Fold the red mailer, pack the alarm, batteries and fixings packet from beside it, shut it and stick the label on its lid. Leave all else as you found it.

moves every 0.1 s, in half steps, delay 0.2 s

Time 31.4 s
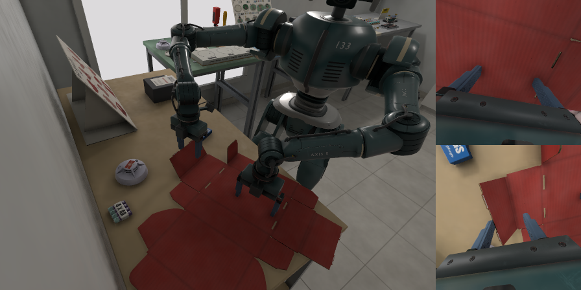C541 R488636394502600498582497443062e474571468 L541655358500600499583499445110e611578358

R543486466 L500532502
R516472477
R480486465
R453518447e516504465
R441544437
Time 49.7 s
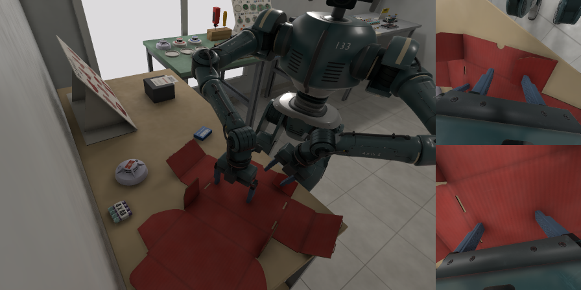C541 R522654369499600499583500444110e494580436 L560646380471593520577536447060e646578351

L540486475488500480500
L514496487
hold
L497502496500500500500
hold
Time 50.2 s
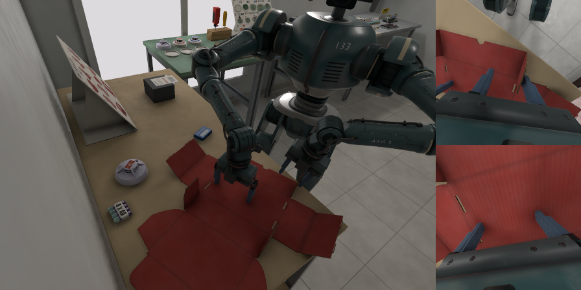C541 R522654369499600499583500444110e494580436 L568642375484598511581519445060e648573351

L500504498498500500460
L512506500488498500460
L524506500476498500460
L529506501469496499460
L529506501467496499460
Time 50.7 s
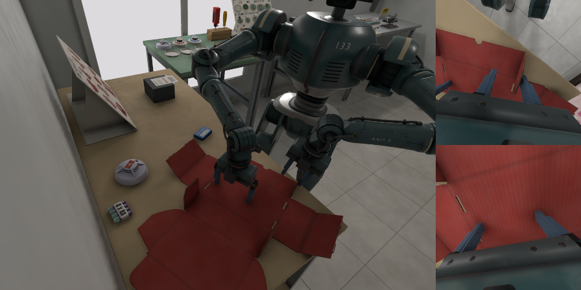C541 R522654369499600499583500444110e494580436 L571642376484599502581514444041e649572351

L529506501467496499500e492492499
L529504501470498501500e492492499
L518502499482498501500
hold
hold
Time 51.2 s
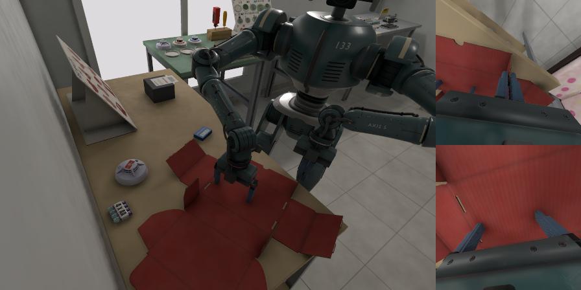C541 R522654369499600499583500444110e494580436 L577642377482595476583501444003e648570351

L504502497501500496500
L499496492509500490500
L496490487517500483500
L493486481525500480500
L488484478527498479500
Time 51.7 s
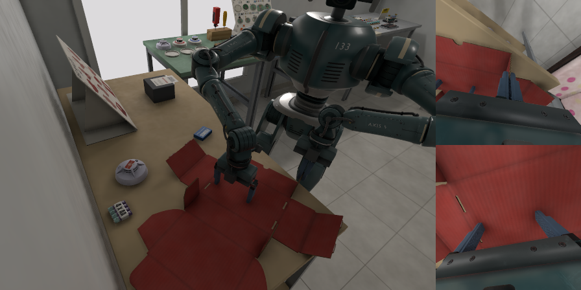C541 R522654369499600499583500444110e494580436 L577641376487598482583501444002e647569351

L483484472527498479500
L478484467523498482500
L471486460518498489500
L466490453511498494500
L459496446506498499500e469498499
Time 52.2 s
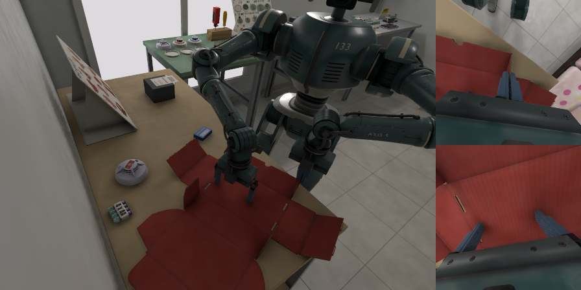C541 R522654368499600498582500442110e494580436 L574639370505600505582499443002e642568351

L454504443502496502500e470498501
L454516443
L456526444
L459536450
L464542457
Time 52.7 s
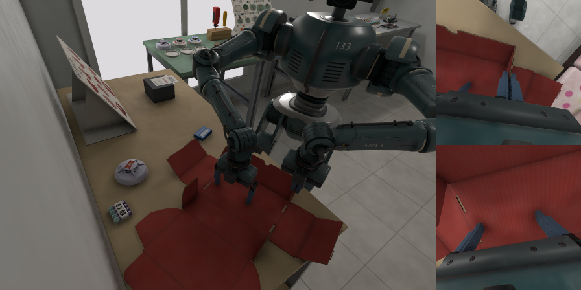C541 R522654368499600498582500442110e494580436 L567638360509599511582499442003e636568351

L470546465
L475546474
L483536485
L489526496
L494520501
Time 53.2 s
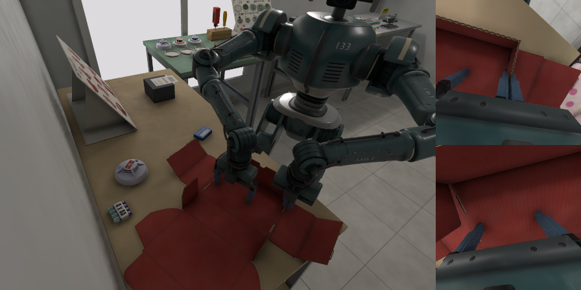C541 R522654368499600498582500442110e494580436 L561645350507599510582499443003e629573352

hold
L496518501498498502537
hold
L494512499
L493500495
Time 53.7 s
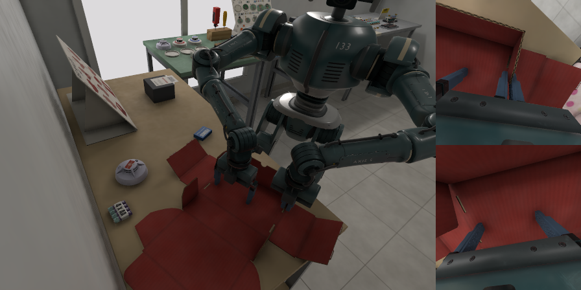C541 R522654368499600498582500442110e494580436 L561646351507599509582499443010e629573352

L490496488498498502500
L476486464487500508500
L457478438478500516500e492478501
L447480424477500518500
L443486416478500516500
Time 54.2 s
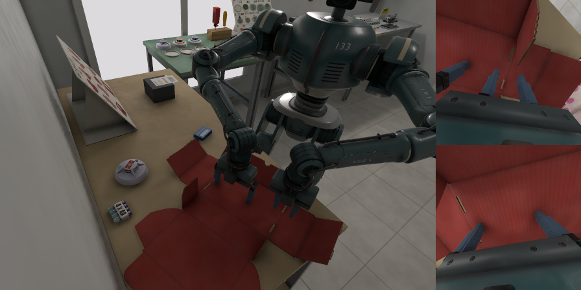C541 R522654368499600498582500442110e494580436 L556644344501600501583500444039e627572352

L441496415480500513500
L441502417482500511500
L452506431486500511500
L463504447489500508500
L479504469
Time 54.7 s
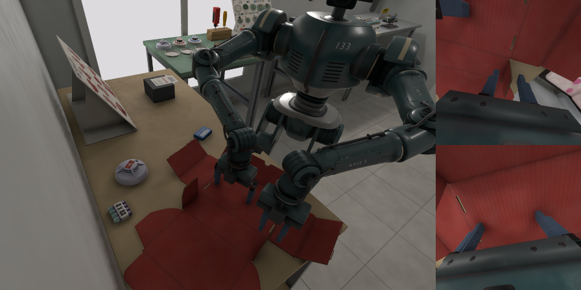C541 R522654368499600498582500442110e494580436 L542642324489598484583500444039e618573355

hold
hold
hold
hold
hold
hold
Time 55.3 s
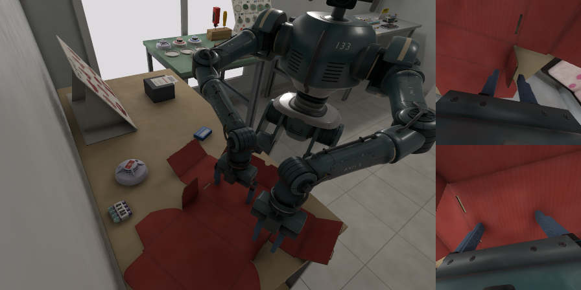C541 R522654368499600498582500442110e494580436 L540642320488598482583500444039e615574356

L498504500
hold
L498504498500500500500
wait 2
L492502487500504500461
L486502478500510500500
L489504482
hold
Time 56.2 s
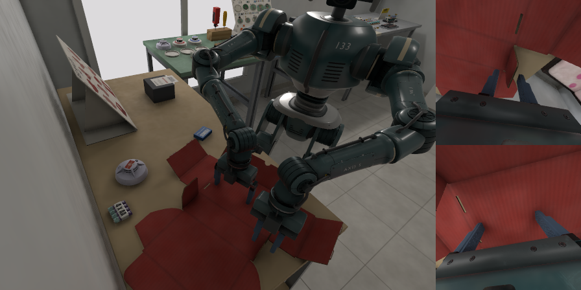C541 R522654368499600498582500442110e494580436 L539642318487597481582500443035e613575357

hold
L500502498498500500500
L502496502491500506500e524484488
L511490502482498511500
L515486508474498516500
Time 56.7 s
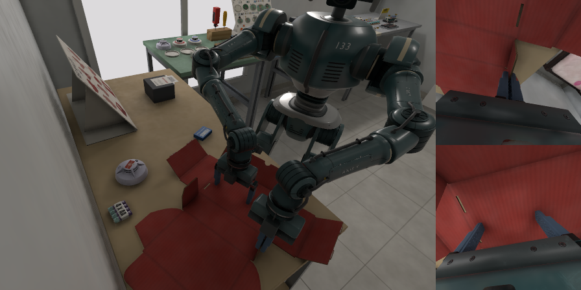C541 R522654368499600498582500442110e494580436 L538642318486597481580500440002e614574357

L518484511473498519500
L521486519476500516500
L524486524480500513500
L528490534
L532494543
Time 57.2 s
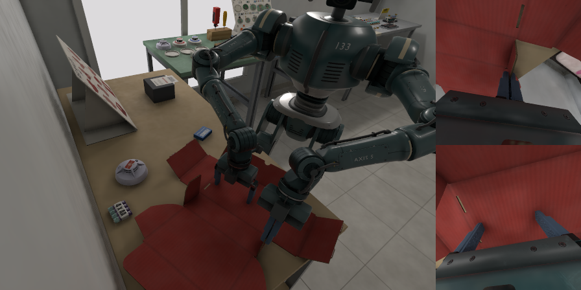C541 R522654368499600499583500444110e494580436 L541639322471588461581500441002e629570352

L533502551509504494500e528486495
L532508556514506489500
L534520559522506484500
L536534557525506480500
L535546553529506477500
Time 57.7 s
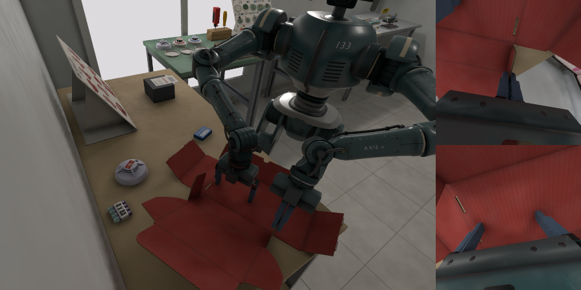C541 R523654369500600499584500446110e495580436 L549636330470586459582501443003e637567351

L533554549532506474500
L527560540532506472500
L521558529526504475500
L513550516517504483500
hold
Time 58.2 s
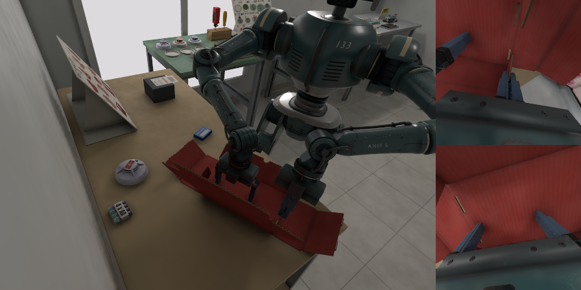C541 R523654369499600499584500446110e495580436 L555640341482596477581501442003e636568351

L502538502509502492500
hold
hold
R492506503496506503460
R491478506487506508460
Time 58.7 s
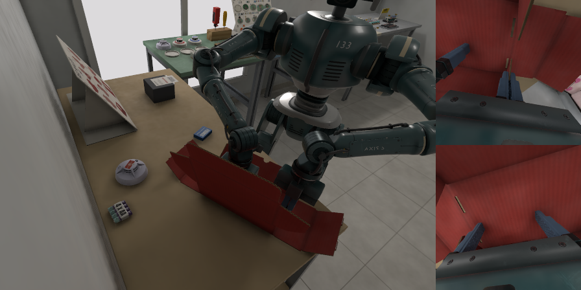C541 R523654369499600499584500446110e495580436 L557642342486597481581500441002e636569351

R489438506476506516460 L501536496498500500500
R491404508469506519460 L504536497491500506500e504508499
R491396522469504521460 L504534497488500510500e508504499
R486406539471504521460e464436549 L503530495489500508500e510510500
R475432557469504521462 L504526497494500503500e502510500
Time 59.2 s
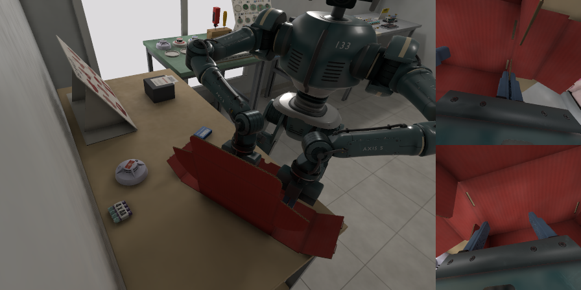C541 R521642371489598484582500443079e488573442 L556643342483596477580500440002e636568351

R465460571469502521500
R463490569475502518500
R466502552482502513500
R480508528491502508500
hold
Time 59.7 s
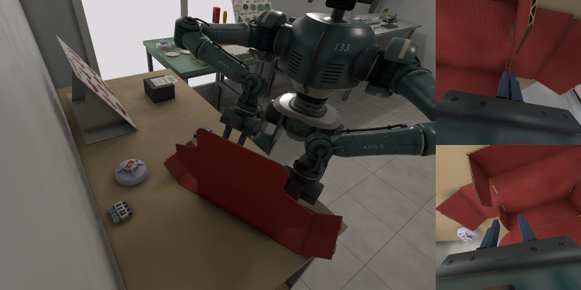C541 R514627387470585458581499441032e476564461 L556644342478593470580500440002e638568351

hold
R500504498
Re503492495 L502522498504498497500
hold
R493518493
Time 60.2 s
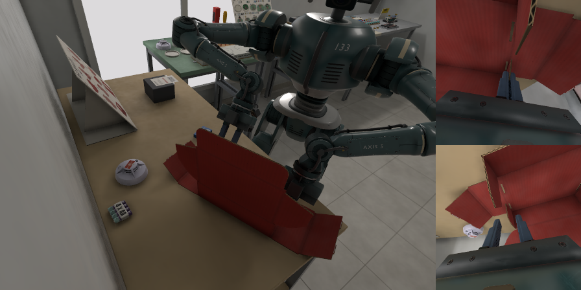C541 R512627390468584456580499440032e476563463 L556644342477593470580500440002e638568351

R480548489
R478570488
R486578490
R494570491
R494554491e506526489
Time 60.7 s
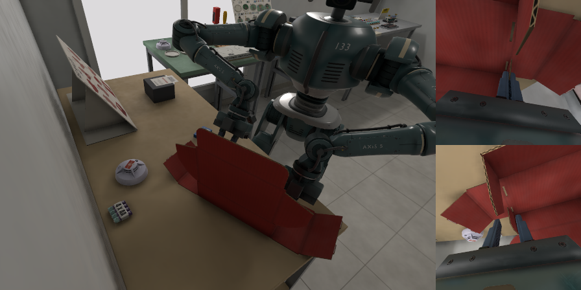C541 R509637388468584456580500440032e476570462 L556644342478593470580500440002e638568351

R488534480e504508489
R476516464
R469510448
R464518445
R467530449
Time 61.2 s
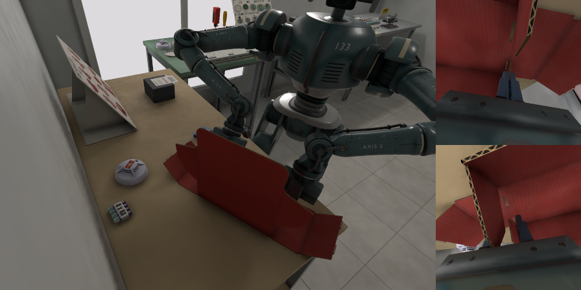C541 R506646383467584456580500440032e477573459 L556644342477592469580500440002e638568351

R470538452
R478536465
R489524482
hold
R498510498
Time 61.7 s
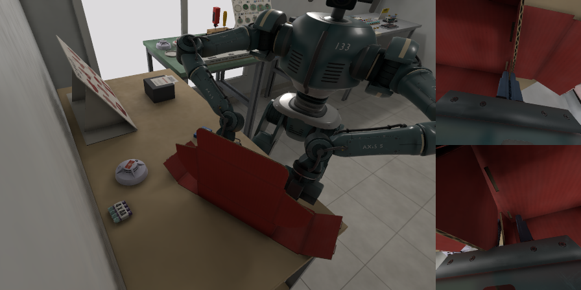C541 R499651371468584456580500440032e480576454 L556644342477593469580500440002e638568351

L504520497
R498510500498500502468
hold
hold
hold
hold
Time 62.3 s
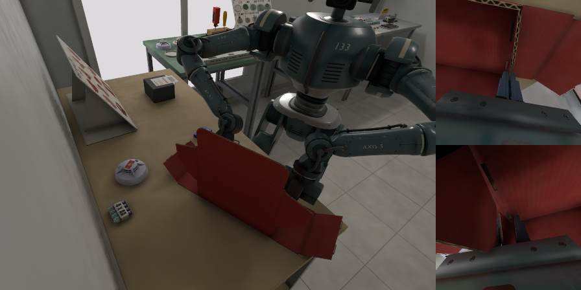C541 R499652371468584456580499440016e480576454 L556644342477592470580500440002e638568351

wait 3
L504520497
hold
hold
L504516497506498497513
L506510499
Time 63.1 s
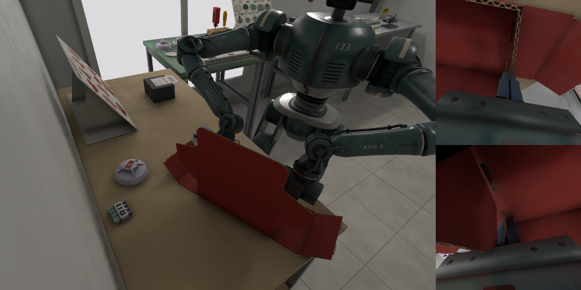C541 R499652371469584456581500442003e480576454 L556644342477592469580500440002e638568351

L507494503
L505462507
L516434510510500500500
L531420505521500503500
L558436484525500504500
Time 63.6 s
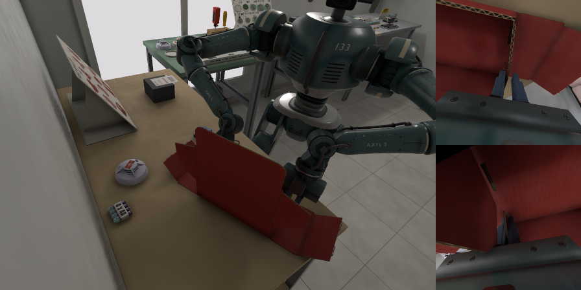C541 R499652371468584456581500441003e480576454 L558638343478594473580502441015e641565351

L579466462525502504500
L591490448525500502500e596504514
L592500444523500502500e580506517
L590508442523500502500e570510519
L586520443523500504500e556520517
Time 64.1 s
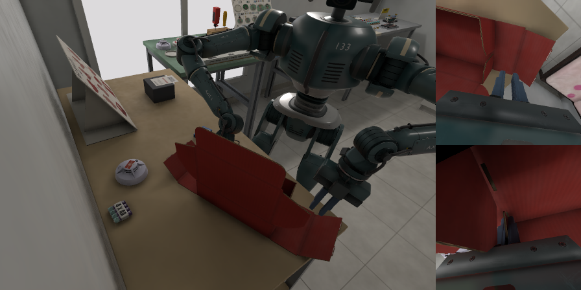C541 R499652371468584456581500441002e480576454 L578629334475597494580517443015e664564354

L571544450525500504500e532526511
L552568461527500504500e504532501
L527574477523500502500
L507564491514500502500
L496538501
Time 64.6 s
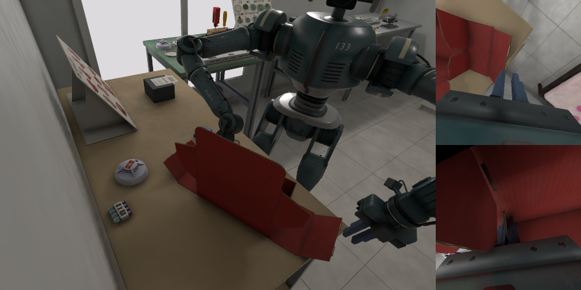C541 R499652371468584456581500441002e480576454 L595641324472595516579532448015e670571356

hold
L498500500500500500500
hold
hold
hold
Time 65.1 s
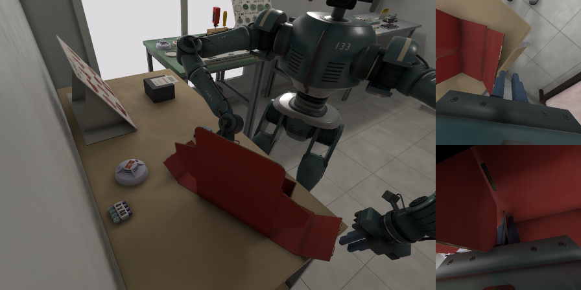C541 R499652371468584456581500441002e480576454 L595645324471594519579534449015e669573355

hold
hold
L498500500
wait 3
L483522507500502500500
L466540516500504500500
L450538527
R498510500498500500500 L442518530
L450498531
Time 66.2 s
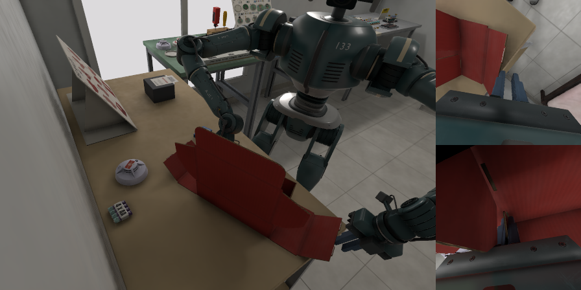C541 R499652371468584457581500441002e480576454 L590650326471594519578534448015e664576354

L458492529
L472472517e489478496
R502510498 L476452514e491472495
Re500500500 L472446517
L467450520
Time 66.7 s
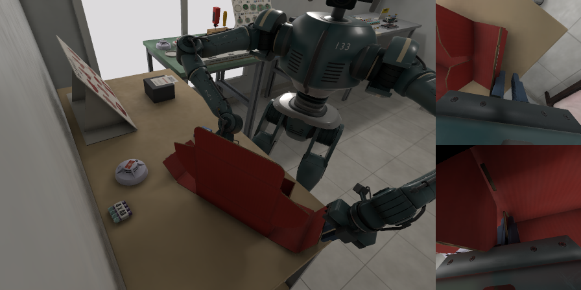C541 R498652371468584457581500441002e480576454 L580646332471594519578534448015e660572353

L458454527
L453460532
L447464535
L447472535
L464484524
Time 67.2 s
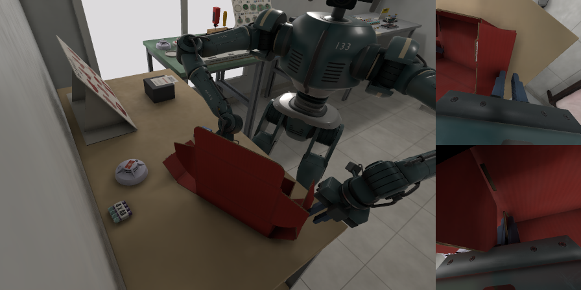C541 R498652371468584456581500441002e480575454 L570634339471594519578534448015e654568351

hold
hold
hold
hold
hold
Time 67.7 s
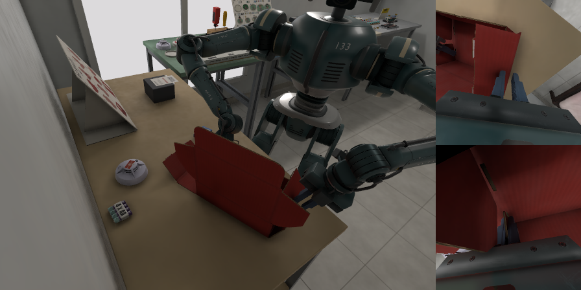C541 R498652371468584457581500441002e480575454 L564631343471594519578534448015e651567351

L500504498
hold
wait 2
L492496499497498505540
L484494503491494510540
L482494503486492513540
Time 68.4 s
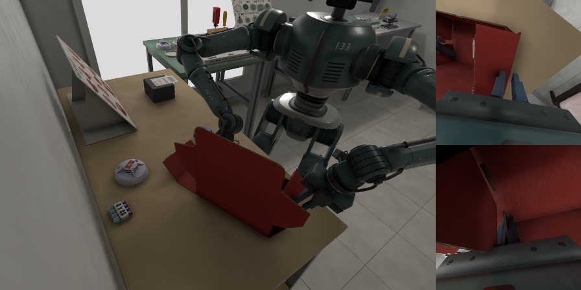C541 R498652371468584457581501441002e480575454 L564631343470594518578535448016e651567351

L487500504482492513540
L487502506478490516536
L485502509477488520500
L486502511477488520500
L485506509477488518500e511496502
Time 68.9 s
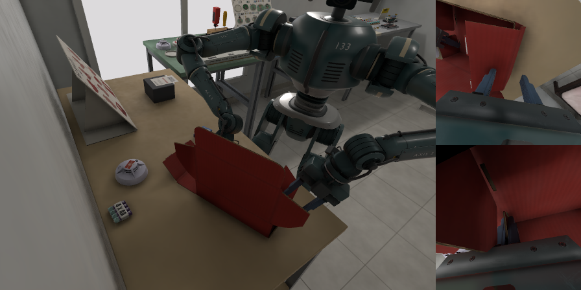C541 R498652371468584457581500441002e480575454 L560630344457590499577537448062e656566352

L485516509484492513500
L485528509489494506500
L486536511491498497500
L484536511492500489500
L484536511491500483500
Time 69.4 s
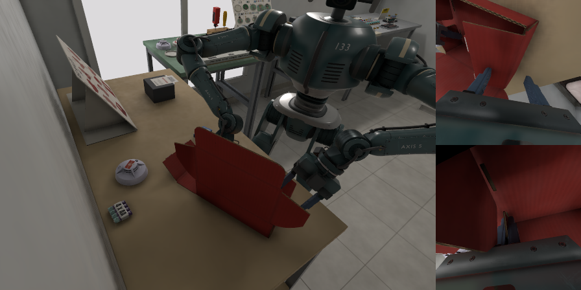C541 R498652371467584457581501441002e480576454 L556635347449584482578536448070e656568352

L485536509488500480500
L491532506486500478500
L496526503486500478500
L498516498489500486500
hold
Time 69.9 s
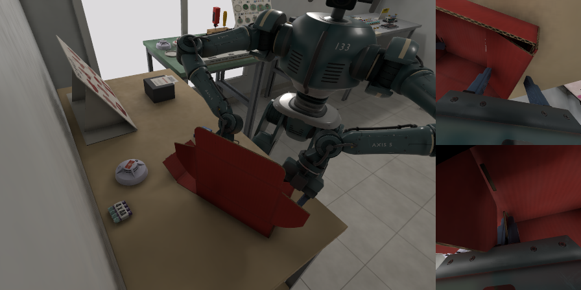C541 R498652371467584457581501441002e480576454 L553642349464589474582517446071e642569351

hold
L502502498
L502504498499500496460
L509508492491500485460
L516512485484500476460
L521520480487500480460
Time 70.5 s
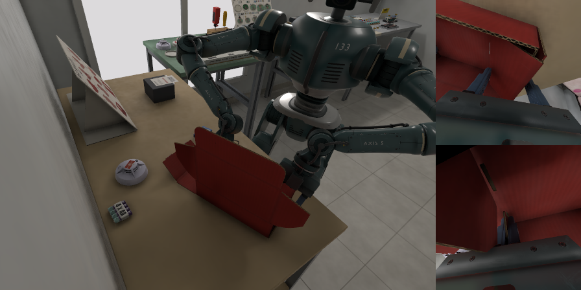C541 R499652371468584456581501441002e480576454 L553643349467590471582513445064e639568351

L517518483494500491460e492498501
L514516487499500496467
L514518487
L511520490
L505520493
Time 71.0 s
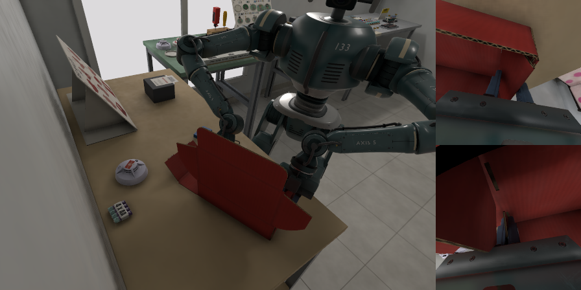C541 R500652371468584456581500442003e480576453 L556646346476591465583501444022e637568351

L501522496
L500528498
L500528498
L500524500502498500497
L500518500
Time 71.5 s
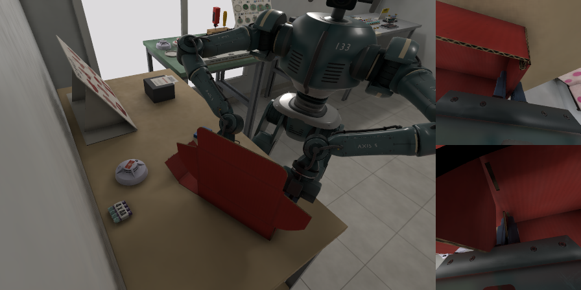C541 R499652371468584455581500442003e480576454 L557649345476590464583500444010e637570351

hold
hold
hold
hold
L500522500
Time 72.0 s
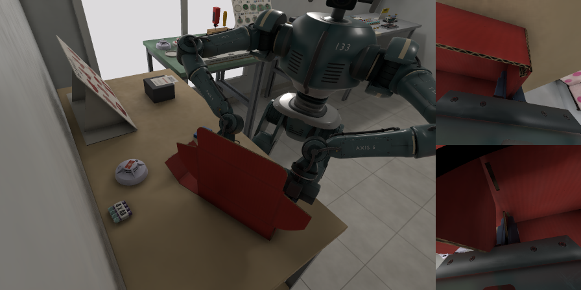C541 R499652371468584455581500442003e480576454 L557649345476590464583500444009e637570351

L500530500
L500536500
L500542500
L500544502
L500544502
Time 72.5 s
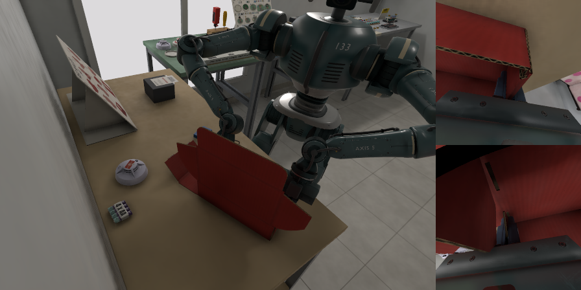C541 R499652371468584455581500442003e480576453 L557650345476590463583499444009e637571351

L500548502
L500552502
L500554502
L500556502
hold
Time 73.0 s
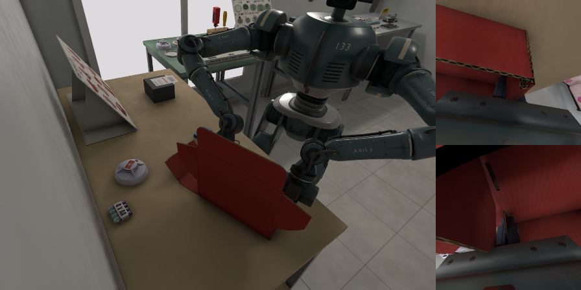C541 R499652371468584456581500442003e480576453 L557652345476590464583499444010e636572351

hold
hold
hold
L500542500e490512502
L500532500e492506501
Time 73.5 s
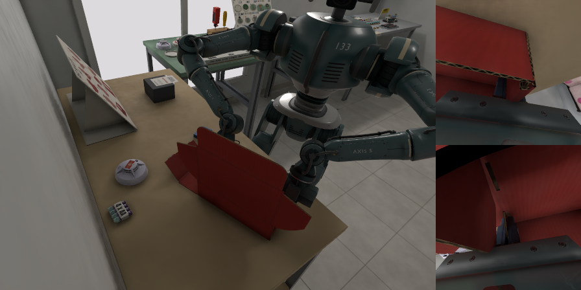C541 R499652371468584455581500442003e480576453 L557652345477590464583499444009e636572351

L500524500e498506500
R492508501 L500516500e502508500
L500514500
hold
hold
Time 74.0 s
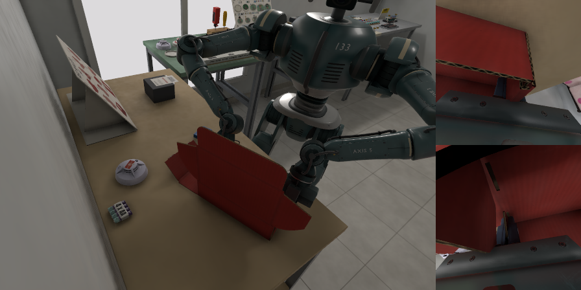C541 R499652371468584455581500442003e480576454 L557652345477591465583500444009e636571351

R492506501500504500530
R494500503
R513484514500498498500
R537462524500492498500
R549440526500494500500
